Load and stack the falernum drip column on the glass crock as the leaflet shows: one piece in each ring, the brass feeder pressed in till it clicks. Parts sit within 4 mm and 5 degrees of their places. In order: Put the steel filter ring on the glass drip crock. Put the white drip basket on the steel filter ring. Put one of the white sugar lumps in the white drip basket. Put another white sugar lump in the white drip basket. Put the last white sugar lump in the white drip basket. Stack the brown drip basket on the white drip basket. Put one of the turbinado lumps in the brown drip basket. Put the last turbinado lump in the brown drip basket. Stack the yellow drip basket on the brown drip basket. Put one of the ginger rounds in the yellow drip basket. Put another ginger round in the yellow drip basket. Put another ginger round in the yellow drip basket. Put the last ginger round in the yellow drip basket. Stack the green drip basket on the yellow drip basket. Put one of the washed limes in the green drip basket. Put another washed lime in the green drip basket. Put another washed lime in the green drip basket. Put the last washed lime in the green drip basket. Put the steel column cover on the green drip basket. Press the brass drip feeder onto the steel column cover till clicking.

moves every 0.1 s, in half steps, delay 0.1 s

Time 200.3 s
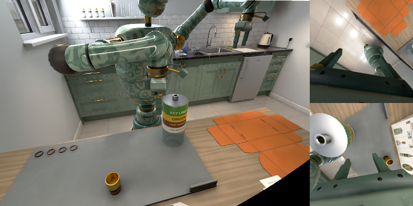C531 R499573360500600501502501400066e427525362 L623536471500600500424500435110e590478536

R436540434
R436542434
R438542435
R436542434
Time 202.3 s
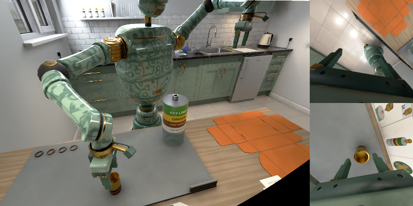C531 R461615321500600500501500400066e410538368 L623536471500600500424500435110e590478536

R499538501
R499526501
R500512500
R500502500
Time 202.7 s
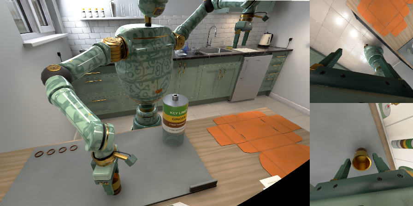C531 R460623321500600500501500400066e412542368 L623536471500600500424500435110e590478536

hold
R499498501500500500469
hold
hold
hold
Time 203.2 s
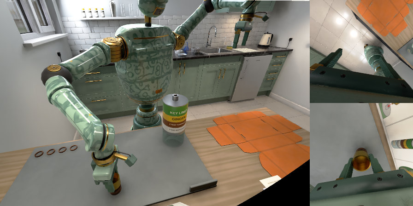C531 R460623321500600500501500400046e412542368 L623536471500600500424500435110e590478536

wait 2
R500476500
R501450501
R505428506
R509414513
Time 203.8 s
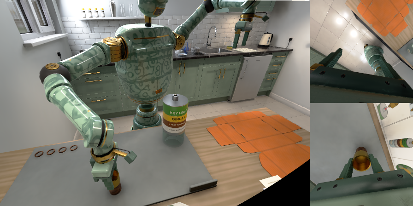C531 R461618321500600500501500400046e411540368 L623536471500600501424500435110e590478536

R523410528
R538414541
R550424552
R560432562
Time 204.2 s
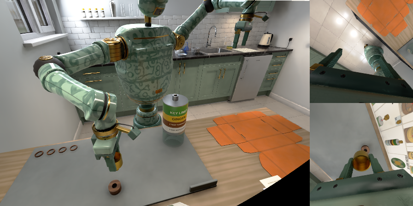C531 R466599326500600499501499400046e408534369 L623536471500600501424500435110e590478536

R564440566
R565444571e529478487
R565446571
R565446568
